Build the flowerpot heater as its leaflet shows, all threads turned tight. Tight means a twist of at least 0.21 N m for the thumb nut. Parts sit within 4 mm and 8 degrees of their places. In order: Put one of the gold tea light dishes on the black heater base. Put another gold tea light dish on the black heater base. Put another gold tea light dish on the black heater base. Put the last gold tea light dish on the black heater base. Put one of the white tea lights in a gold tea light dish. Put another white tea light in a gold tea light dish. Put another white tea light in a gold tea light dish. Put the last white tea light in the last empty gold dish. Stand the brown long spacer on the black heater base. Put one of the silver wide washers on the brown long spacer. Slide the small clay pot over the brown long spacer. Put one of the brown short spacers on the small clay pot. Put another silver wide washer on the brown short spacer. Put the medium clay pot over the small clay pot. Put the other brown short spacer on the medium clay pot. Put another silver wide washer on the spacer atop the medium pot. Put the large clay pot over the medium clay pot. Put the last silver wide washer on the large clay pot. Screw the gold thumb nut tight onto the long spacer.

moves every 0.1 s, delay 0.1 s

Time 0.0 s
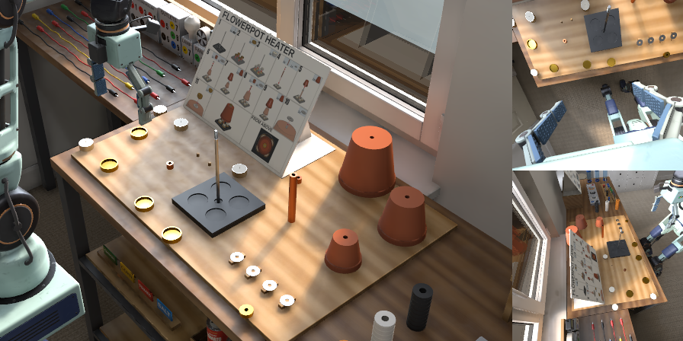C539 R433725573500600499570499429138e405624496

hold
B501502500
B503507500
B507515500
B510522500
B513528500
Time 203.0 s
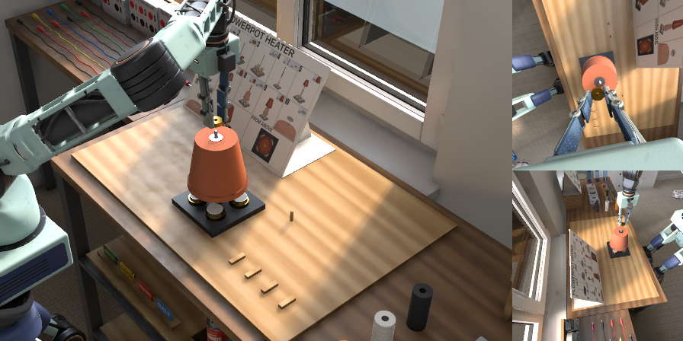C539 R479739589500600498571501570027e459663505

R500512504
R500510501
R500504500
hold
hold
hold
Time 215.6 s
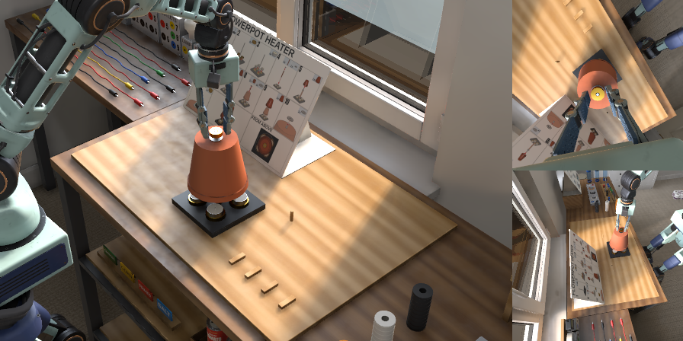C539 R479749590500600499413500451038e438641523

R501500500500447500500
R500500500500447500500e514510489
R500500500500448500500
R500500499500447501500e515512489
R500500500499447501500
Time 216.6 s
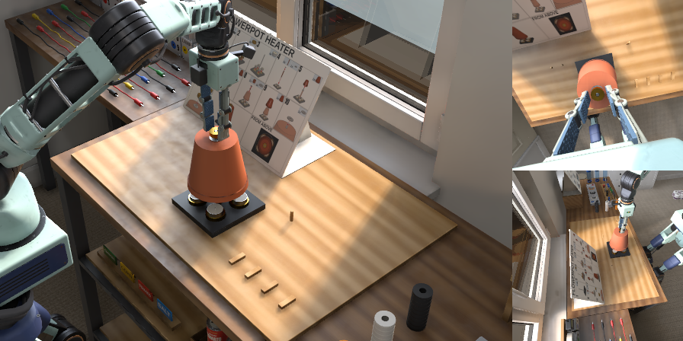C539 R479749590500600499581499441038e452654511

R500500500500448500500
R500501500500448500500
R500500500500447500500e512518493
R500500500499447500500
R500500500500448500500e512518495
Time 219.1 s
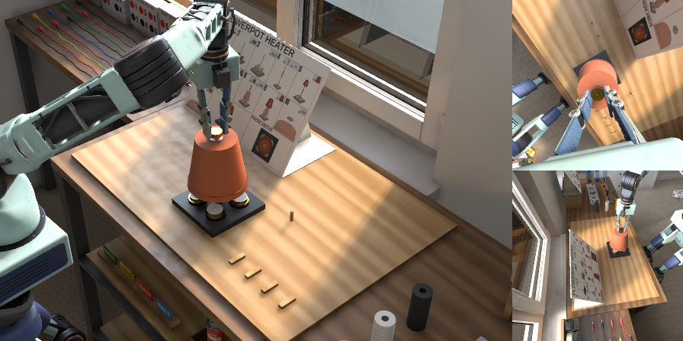C539 R479749590500600499596500527028e458660508

R500500500500553500500e488484507
R500500500500553499500
R500500500500552499500e488485509
R500500500499552500500
R500500500500553500500
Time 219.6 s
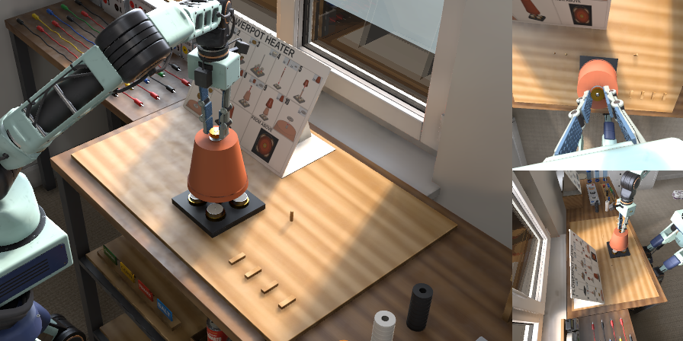C539 R479749590500600499575499434028e451652513

R500500500500553499500e487486510
R500500500500552499500
R500500500500553500500
R500500501500552500500e487490512
R500500501500554500500
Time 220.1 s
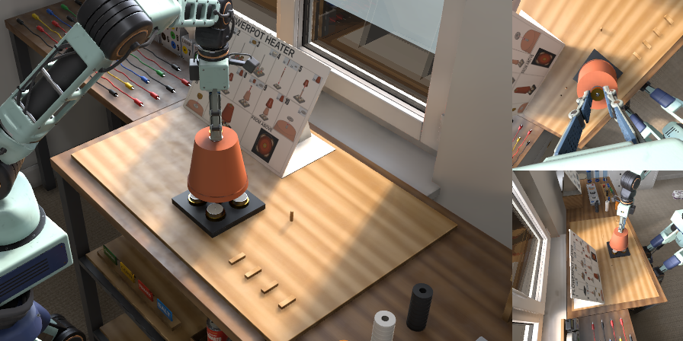C539 R479749590500600499485499401028e444645518

R500500501500553500500e488492511
R500500501500553500500
R500500501500552500500
R500500501500552500500e489493511
R500500501500552499500
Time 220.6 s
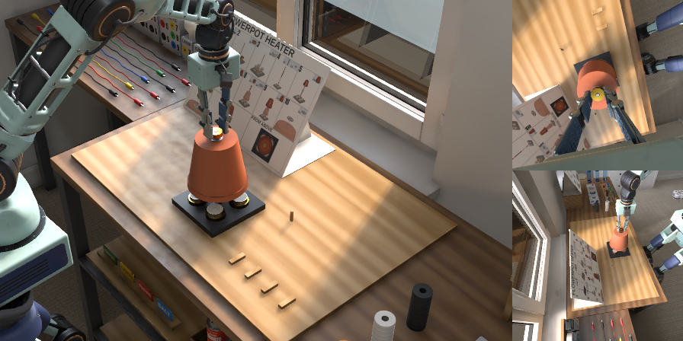C539 R479749590499600499409499459028e437640524

R500500500500552499500e490494510
R500500500500549500500
R500500500500531500500
hold
hold
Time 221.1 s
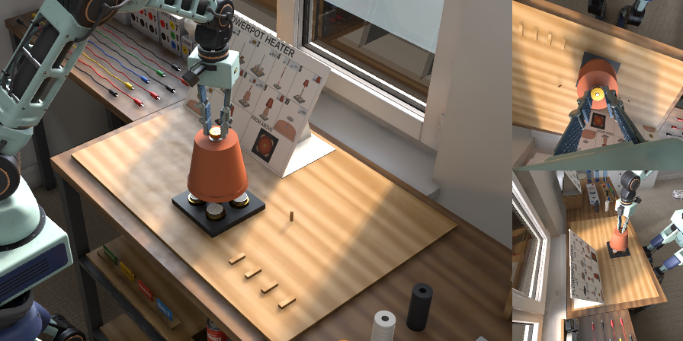C539 R479749590500600500406500533027e433638528

hold
R500500500499499500511
R500500500499494500500
R500500500500476500500
R500500500500457500500
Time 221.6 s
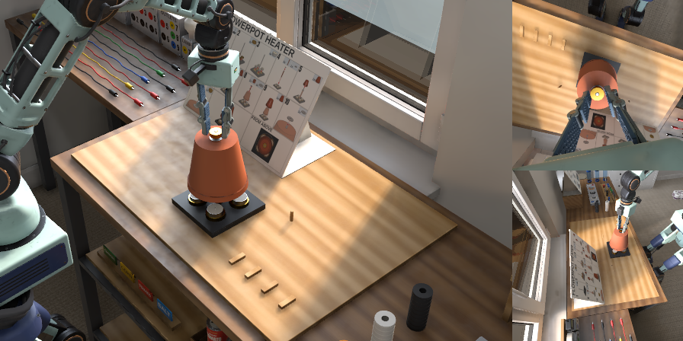C539 R479749590500600499402500518038e434639528

R500500499500449500500
R500500500500448500500
R500500500500447500500e512507489
R500500500500448500500
R500501500500448501500
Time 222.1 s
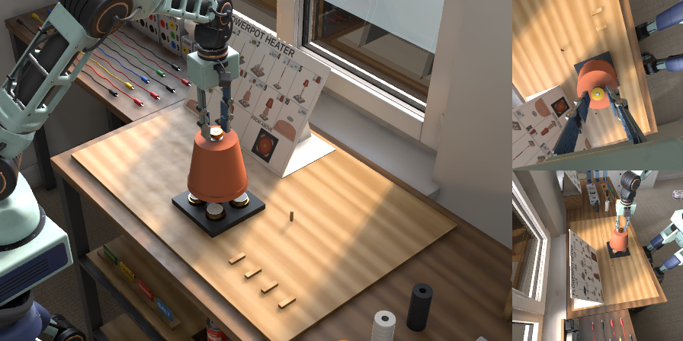C539 R479749590500600499431499428038e439642522

R500500500500448501500e514509489
R500500500500447500500
R500500499500446500500e514511488
R500500500500448500500
R501501500500447500500e514514488
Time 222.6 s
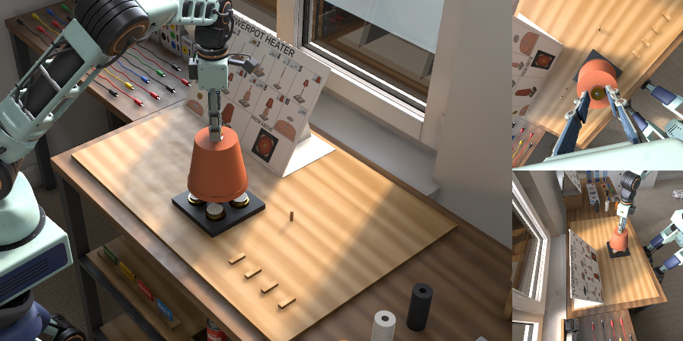C539 R479749590500600499523499403038e446647516

R500500500500448500500
R500500500500447500500
R500500500500447500500e515515490
R499501500499447500500
R500501499499447500500
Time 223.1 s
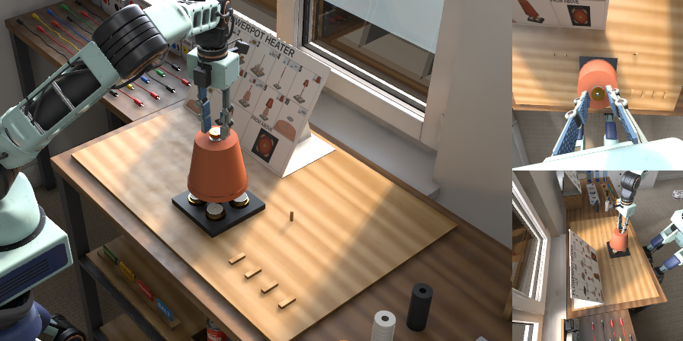C539 R479749590501600499594499466038e453654511

R500500500500447501500e514518491
R500500500500447501500
R501500500500448500500e512518493
R499500500500447500500
R500501499500447500500
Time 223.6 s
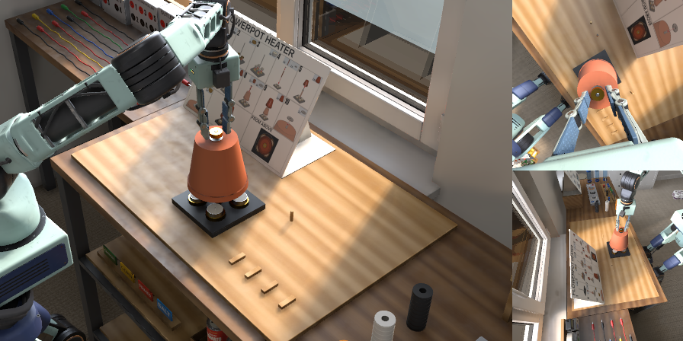C539 R479749590500600499580500560038e460664507

R500501500500447500500e511518495
R500500500500447500500
R500500500500448500500e509517496
R500500500500447500500
R500501500500448500500e508517498
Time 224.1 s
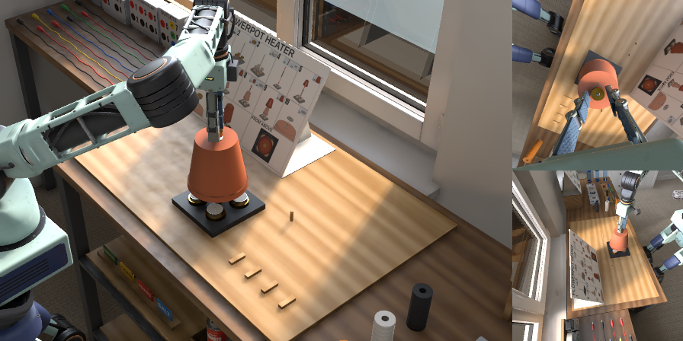C539 R479749590500600499493501600038e465673504

R500500500500451500483
R500500500500470500500
R500500500500495500500
R500500500500523500500e498495501
R500500500500543500500
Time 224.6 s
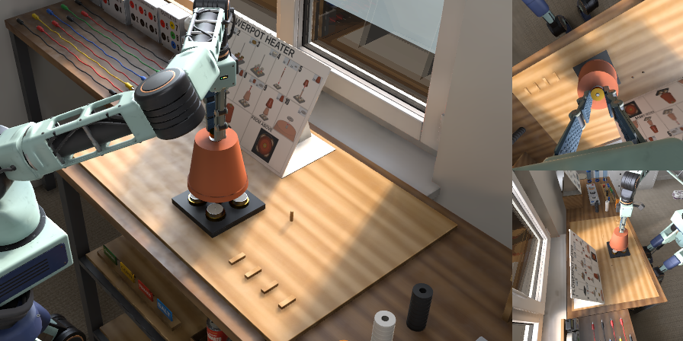C539 R479749590500600500463501593027e466676504

R500500500500551500500e493485503
R500500500499552500491
R500500500500553500500e492484504
R500500500500553500500
R500500500499552500500e491484506
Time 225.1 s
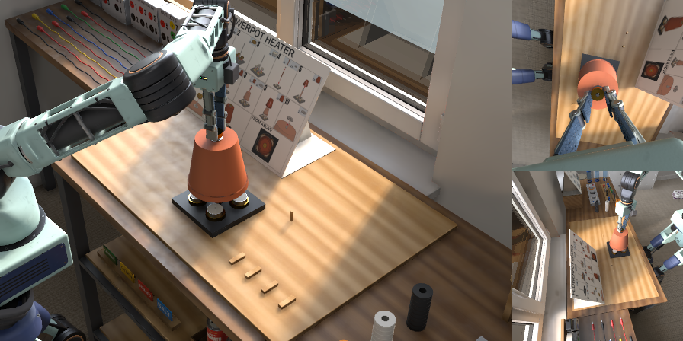C539 R479749590500600500557500582027e462667505

R500500500499552500500
R500500500500552500500e489483506
R500500500500553500500
R500500500500553500500e489484508
R500500500499554500500
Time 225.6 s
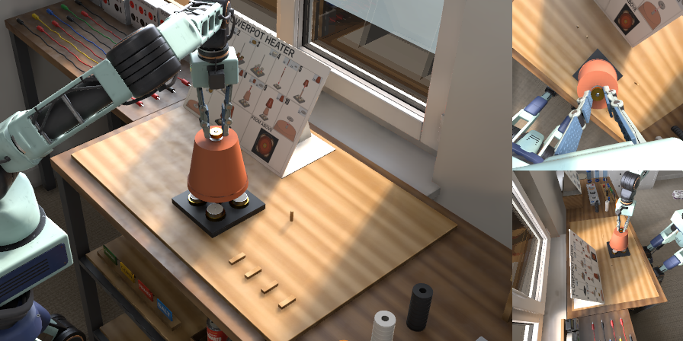C539 R479749590500600499600500498027e456657509

R500500500499553500500e488485509
R500500500500552500500
R500500500500553499500e487486510
R500500500500552499500
R500500500500553500500
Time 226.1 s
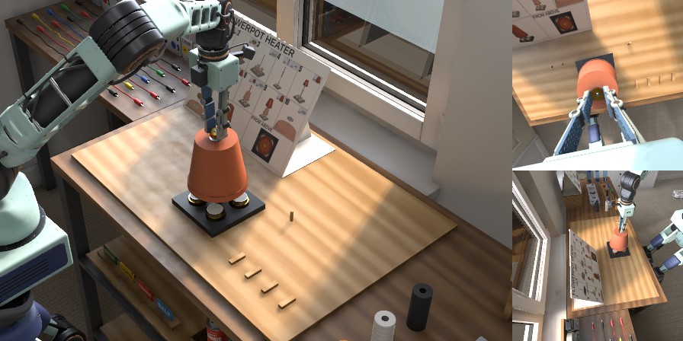C539 R479749590500600499553499415027e449650514

R500500500500553500500e487488512
R500500501499552500500
R500500501500553500500e488490512
R500500501500554499500
R500500501500554499500e487491511
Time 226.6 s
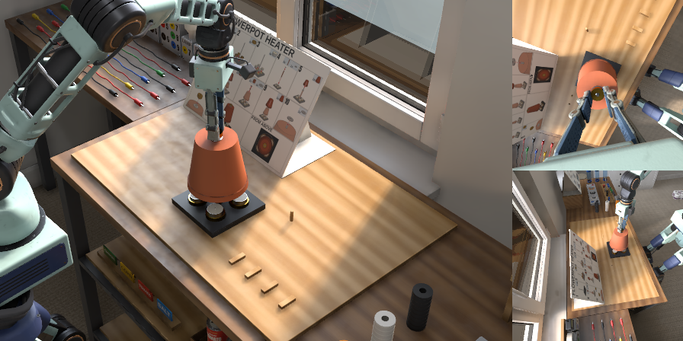C539 R479749590500600499457499410027e441643520

R500500501500552500500
R500500501500552500500
R500500501500553500500e489493511
R500500501500553500500
R500501501500552500500
